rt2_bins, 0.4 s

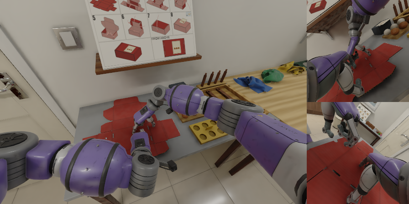R 530 -66 14, 1 1 -100, -13 99 1, 69, tips 16 -11 122, 16 101 125, 6 44 74, -10 40 66. L 410 -46 53, 25 -1 -97, -97 4 -25, 24, tips 16 -22 105, 16 -78 107, 6 -44 74, -10 -40 66. Base. Head -15 42. Camera 162 -22 530, 72 -19 -67, -26 -97 0

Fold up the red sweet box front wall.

0 128 128 128 128 128 128 111 128 128 128 128 127 128 128 128 128 128 128 128 112 153 112 129 135 128 177 128 132 130 128 128 128 128 128 128 128 128 128 128 128 128 128 128
